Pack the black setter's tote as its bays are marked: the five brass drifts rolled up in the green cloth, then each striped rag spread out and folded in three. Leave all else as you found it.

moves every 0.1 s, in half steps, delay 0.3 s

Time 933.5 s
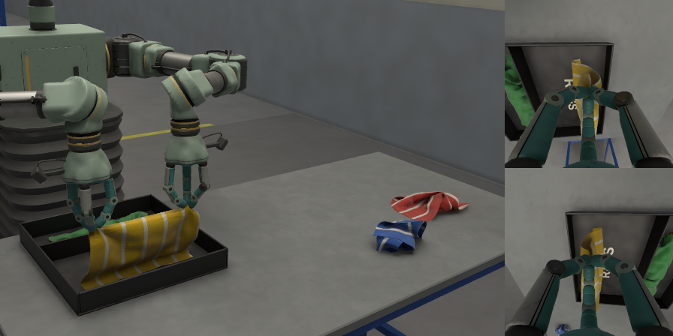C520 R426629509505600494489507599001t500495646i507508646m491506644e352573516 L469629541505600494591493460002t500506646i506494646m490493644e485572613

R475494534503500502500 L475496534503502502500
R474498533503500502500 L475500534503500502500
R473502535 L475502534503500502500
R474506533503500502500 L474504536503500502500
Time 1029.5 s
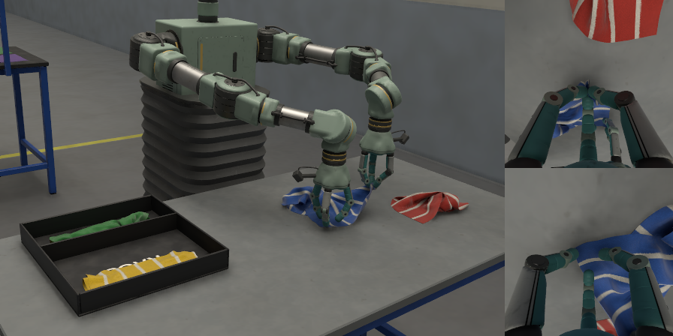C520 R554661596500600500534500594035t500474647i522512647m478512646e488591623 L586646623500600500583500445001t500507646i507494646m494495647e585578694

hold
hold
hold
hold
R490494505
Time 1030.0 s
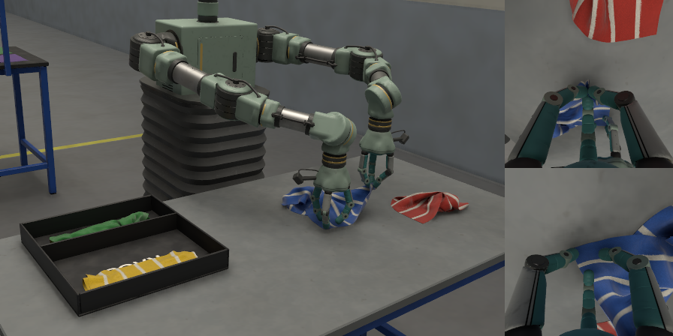C520 R554662596500600500534500594035t500474647i522512647m478512646e489592624 L586646623500600500583500445001t500507646i507494646m494495647e585578694

hold
hold
hold
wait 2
R495500504
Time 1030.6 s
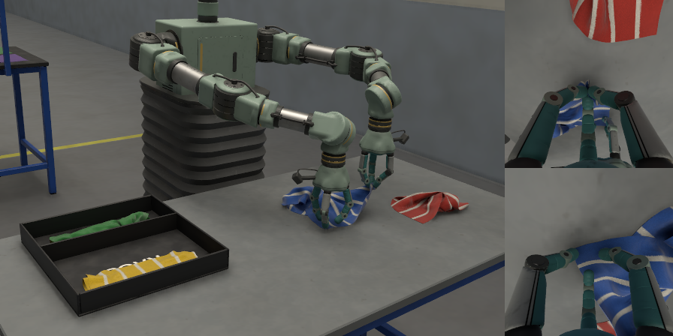C520 R553662596500600500534500594035t500474647i522512647m478512646e488592623 L586646623500600500583500445001t500507646i507494646m494495647e585578694

R493504503
R493506503
R493506503
R495506504
R494508506t500505500i496498500m504498500
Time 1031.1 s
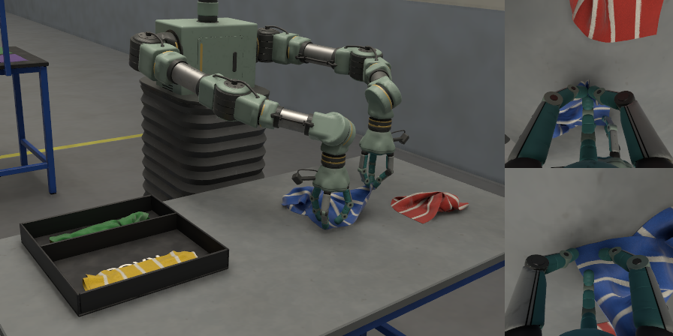C520 R553663596500600500534500594035t500474647i522512647m478512646e488592623 L586646623500600500583500445001t500507646i507494646m494495647e585578694

hold
R493506503t500505500m504498500
R493504503t500505500i497498500m504498500
Rt500505500i497498500m504498500
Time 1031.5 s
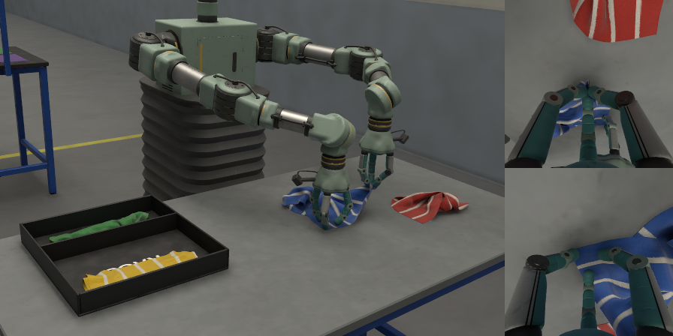C520 R553663596500600500534500594031t500477647i520511646m480511646e489592624 L586646623500600500583500445001t500507646i507494646m494495647e585578694

Rt500504500
Rt500504501i497499501m504498501
Rt500504501i497499501
R492506502t500504501i497499501m504498501
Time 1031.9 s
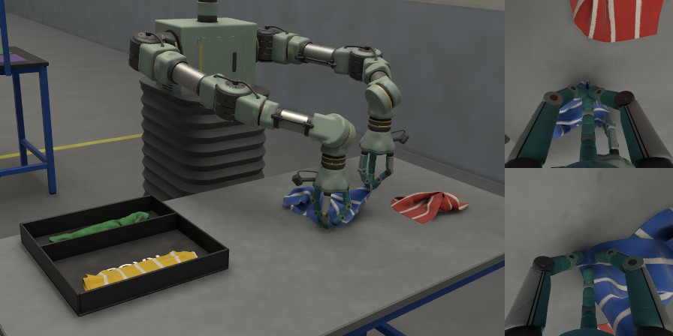C520 R553663596500600500534500594019t500483646i516509646m484509646e489592624 L586646623500600500583500444001t500507646i507494646m494495647e585578694

R492506502t500505500i496498500m504498500
Rt500505500i496498500m505497500
R492504505t500505500i496498500m504497500
Rt500505500i497498500m504497500
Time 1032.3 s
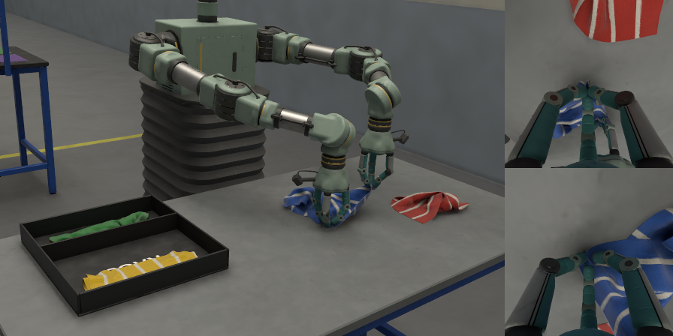C520 R553663596500600500534500594010t500489647i513508646m488507647e489592624 L586646623500600500583500445001t500507646i507494646m494495647e585578694

Rt500500499i496497500m501499499
Ri495497500m501499499
Ri497498499
R492504502t500513494i488493492m514493492
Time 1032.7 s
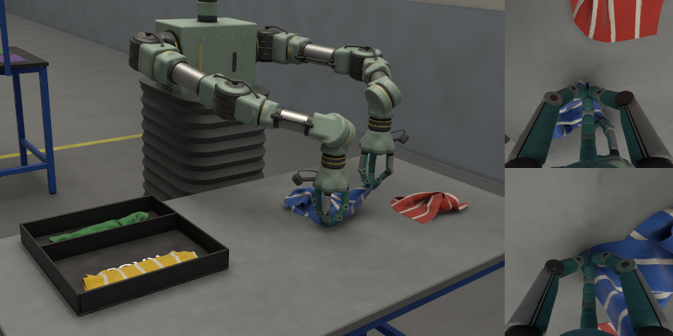C520 R553663596500600500534500594005t500492648i511507647m491506648e489592624 L586646623500600500583500445001t500507646i507494646m494495647e585578694

Rt500522488i478487483m525487483
Rt500528482i470483474m532482473
R493504503
Ri471482475
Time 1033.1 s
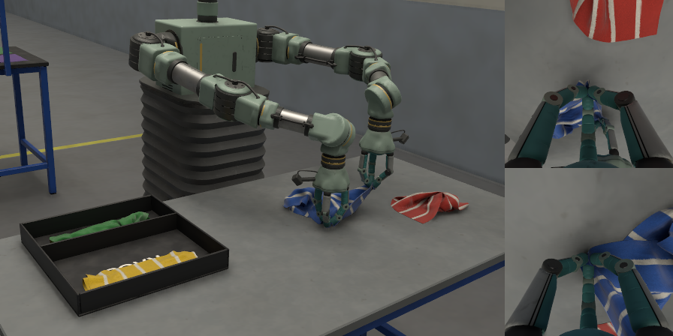C520 R553663597500600500534500594004t500491647i509506647m491505647e489592624 L586646623500600500583500445001t500507646i507494646m494495647e585578694

hold
hold
hold
hold
R492506502
hold
R493504503
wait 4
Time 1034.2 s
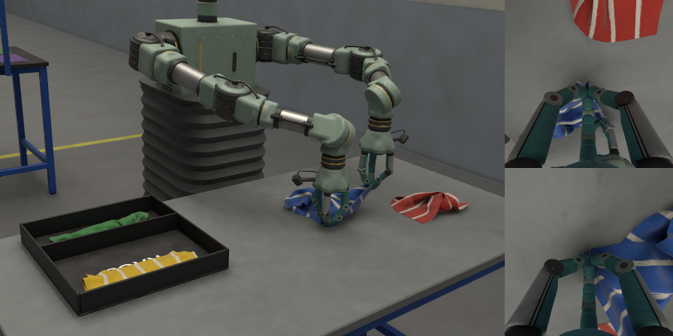C520 R553663596500600500534500594002t500492647i508506646m491505647e489592624 L586646623500600500583500445001t500507646i507494646m494495647e585578694

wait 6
R491502503
R491496503 L497496501
R491488503 L497494501
R489476502 L496490502
R489464502 L495486504
R488454504500498500500 L495484504
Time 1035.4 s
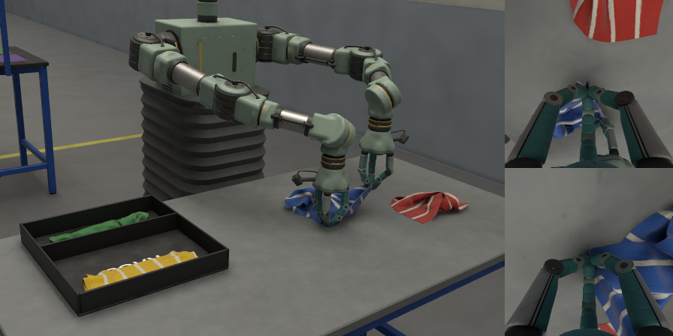C520 R553663596500600500534500594002t500492647i508506646m491505647e488592623 L586646623500600500583500445001t500507646i507494646m494495647e585578694

R485452505 L492482505
R484452506500496500500 L490480505
R480452506500496500500 L488478507500498500500
R477454509500496500500 L486476507
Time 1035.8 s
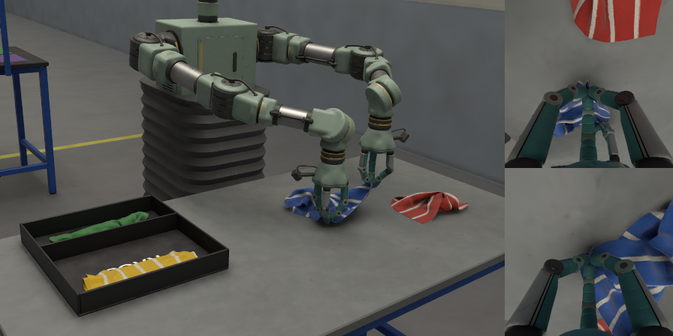C520 R553659596500600500534500594002t500492647i508506646m492505647e486590620 L586644623500600500583500445001t500507646i507494646m494495647e586577694

R476454508500494500500 L486476507
R476456508 L485476509500498500500
R476456508502494501500 L485476509
R477456509 L485476509500498500500
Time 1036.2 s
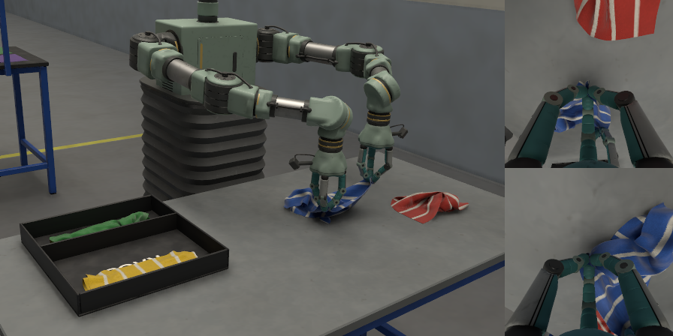C520 R550652597500600500532500595002t500492647i508506646m492505647e482586616 L585642624500600500584500445001t500507646i507494646m494495647e586575695

R477456509500494500500 L485476509
R476456511500494500500 L485476509500498500500
R476454508500494500500 L486476510
R477456509500494500500 L485478509500498500500
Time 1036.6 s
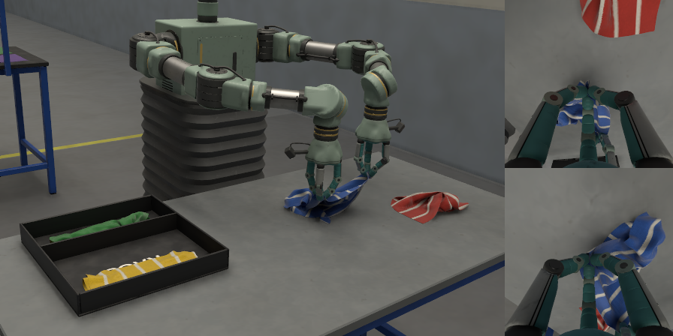C520 R547644598500600500529500596002t500492647i507506646m492505647e477581611 L582638625500600500584500446001t500507646i507494646m494495647e587572696

R478460507 L487478508
R481464507500496500500 L488480507500498500500
R484472506 L490484505
R488480504 L492488505
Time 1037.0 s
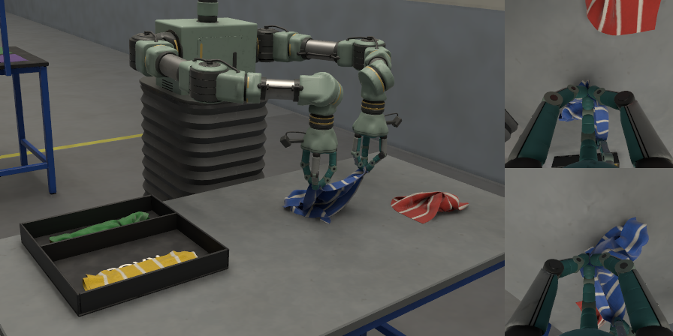C520 R543637599500600500525500597002t500492647i507506646m492505647e473576608 L580634627500600499585500447001t500507646i507494646m494495647e588570697

R493488503500498500500
hold
hold
hold
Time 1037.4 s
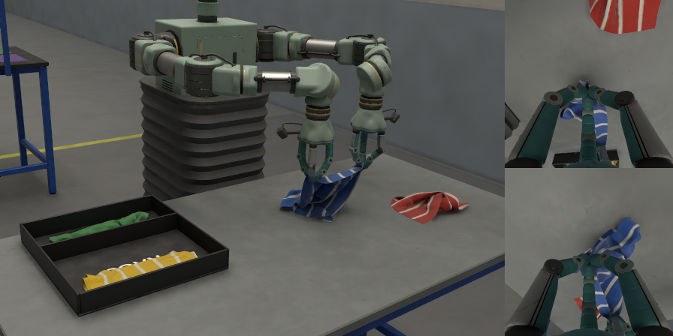C520 R541633600500600500524500597002t500492647i507506646m492505647e471574607 L579632627500600499585500447001t500507646i507494646m494495647e588569698

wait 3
R499498502
hold
R500498500
hold
R497498501
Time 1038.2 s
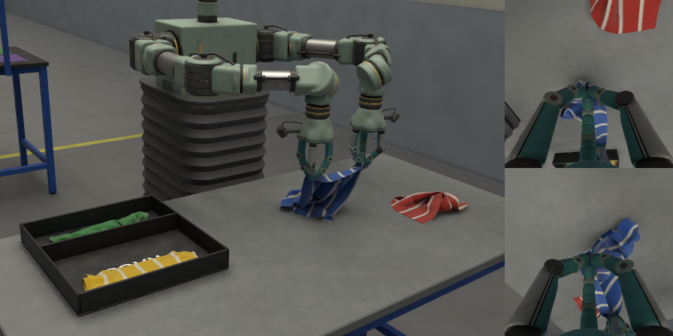C520 R542633600500600500523500597002t500492647i507506646m492505647e471574607 L579632627500600499585500447001t500507646i507494646m494495647e588569698

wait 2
R493492503 L495492504
R491486506 L491486506
R485474509 L486474510500498500500
R478462512501498498500 L480462513
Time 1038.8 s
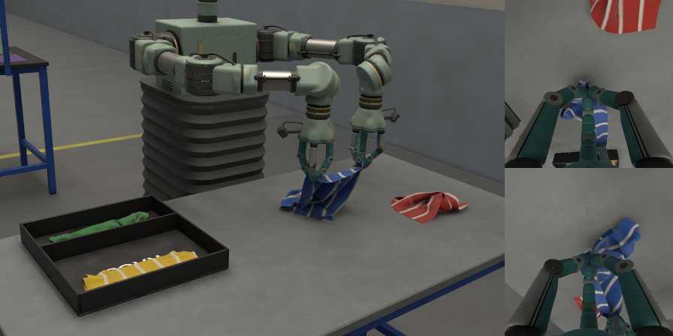C520 R542633600500600500523500597002t500492647i507506646m492505647e471574607 L579632627500600500585500447001t500507646i507494646m494495647e588569698

R471450515 L475450517500496500500
R467440517500496500500 L471442519
R465436518500496500500 L470438521501496498500
R464434519 L468436520
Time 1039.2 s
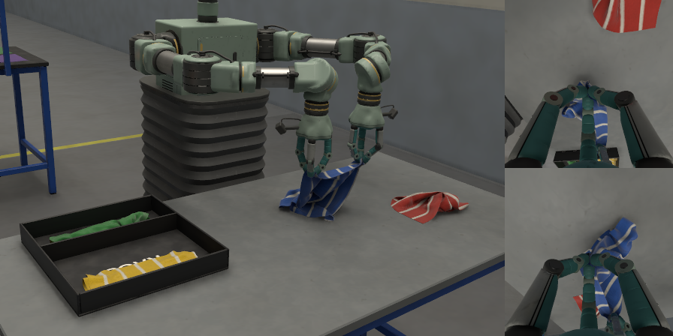C520 R540630601500600500523500597002t500492647i507506646m492505647e469572606 L578629628500600499585500448001t500507646i507494646m494495647e588567699

R464434519500496500500 L467438521503496499500
R463436521 L466438523502496501500
R460438522 L465440525
R458440525500498500500 L461442527500496500500
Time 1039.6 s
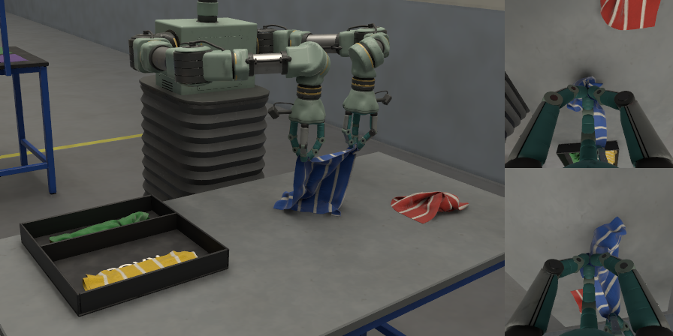C520 R535619604500600500521500598002t500492647i507506646m492505647e463565603 L573619632500600500586500449001t500507646i507494646m494495647e589560701

R455444525500496500500 L460446529
R451448528 L456450531500496500500
R447454530e464484489 L452454533e496484502
R445458533 L448458536
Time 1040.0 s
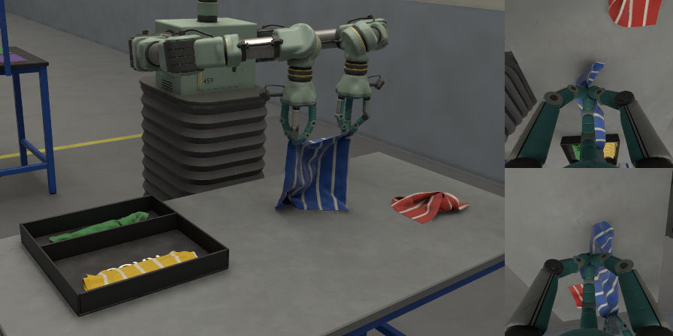C520 R529611607500600500520500598002t500492647i507506646m492505647e459560602 L568610635500600500587500451001t500507646i507494646m494495647e589556702

R442464534500498500500 L444464538502498501500
R441468536 L443468539
R440472537 L441472540501496498500
R439474539502498501500 L441472540
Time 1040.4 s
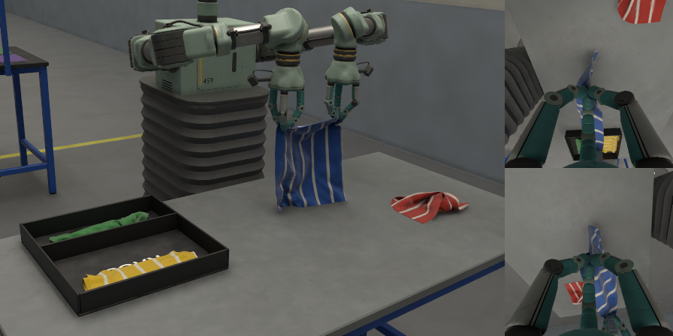C520 R521603612501600500518500598002t500492646i507506646m491505647e451556600 L559602640500600500588500453001t500507646i507493646m493495647e589552704

R439474539 L441474540
R437474538 L442474541502498501500
R437474538499498502500 L442474541502496501500
R439474539 L443474539
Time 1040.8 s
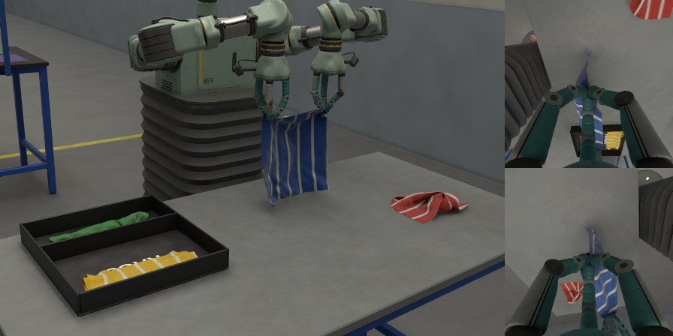C520 R511598618501600500517500599002t500492646i507506646m491505647e444554599 L550598646500600500589500454001t500507646i507493646m493495647e588549704

R439474539 L442474541
R440474537502498501500 L443474539500498500500
R444476535 L446476539
R449478531 L452478533500498500500
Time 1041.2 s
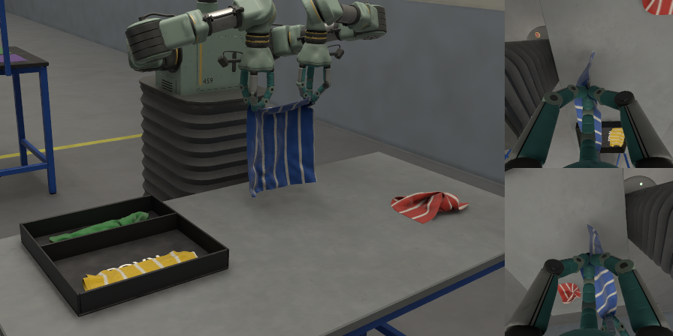C520 R503595623501600500516500599002t500493646i507506646m491505647e439552598 L542595652500600500589500455001t500507646i507493646m493494647e587548704

R460484524 L464484526
R472488518 L475488520
R483492511 L487492513502498501500
L495496508
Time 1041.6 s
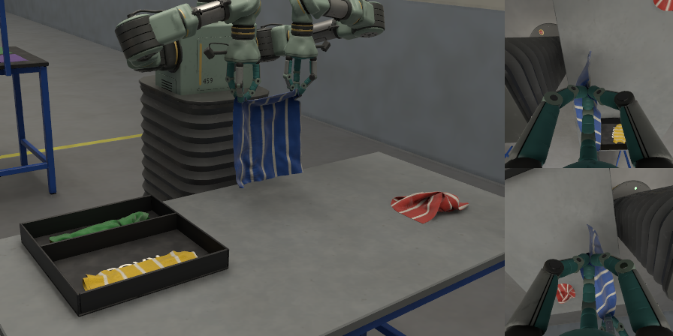C520 R494591629501600500515500599002t500493646i507506646m491505647e434551598 L533591657500600500590500456001t500507646i507493646m493494647e585546702

hold
hold
hold
hold
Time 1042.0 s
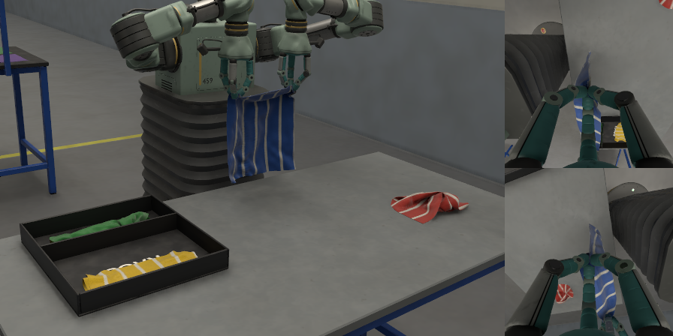C520 R491590631501600501515499599002t500493646i507506646m491505647e432550597 L530589659500600500590500457001t500507646i507493646m493494647e584545701

hold
hold
hold
hold
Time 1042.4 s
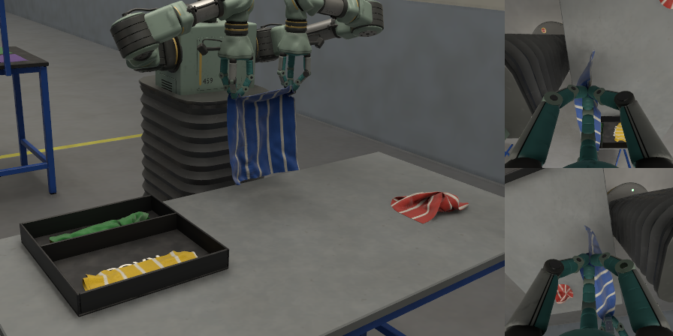C520 R490590631500600501515499599002t500493646i507506646m491505647e432550597 L530589659500600500590500457001t500507646i507493646m493494647e584545701

hold
hold
hold
hold
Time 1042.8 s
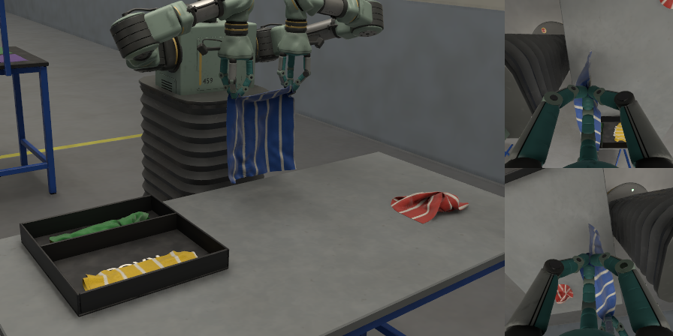C520 R490590631500600501515499599002t500493646i507506646m491505647e432550597 L530589659500600500590500457001t500507646i507493646m493494647e584545701

hold
hold
hold
hold
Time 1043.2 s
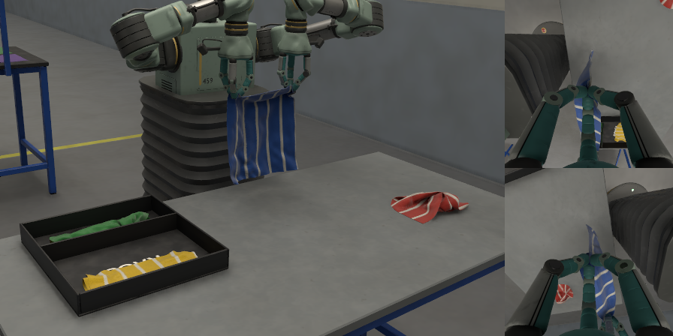C520 R490590631500600501515499599002t500493646i507506646m491505647e432550597 L530589659500600500590500457001t500507646i507493646m493494647e584545701

hold
hold
hold
hold
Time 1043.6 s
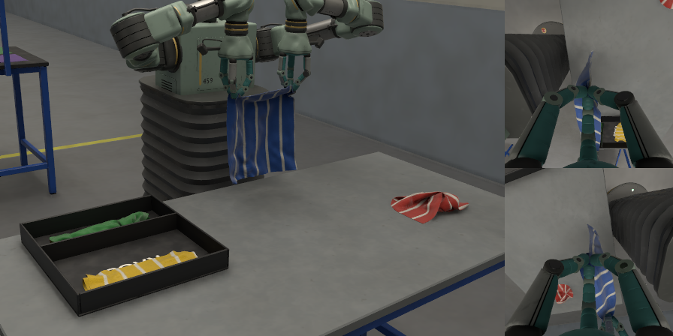C520 R490590631500600501515499599002t500493646i507506646m491505647e432550597 L530589659500600500590500457001t500507646i507493646m493494647e584545701

hold
hold
hold
hold
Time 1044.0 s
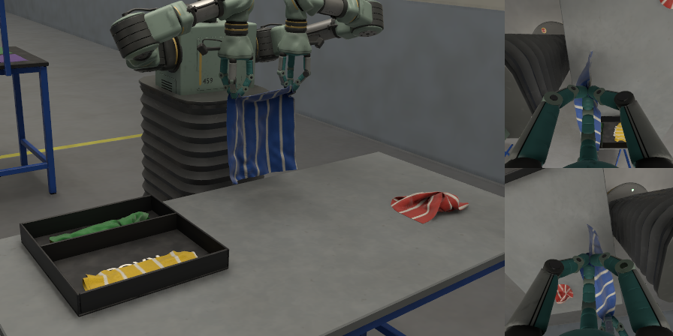C520 R490590631500600501515499599002t500493646i507506646m491505647e432550597 L530589659500600500590500457001t500507646i507493646m493494647e584545701

hold
hold
hold
hold
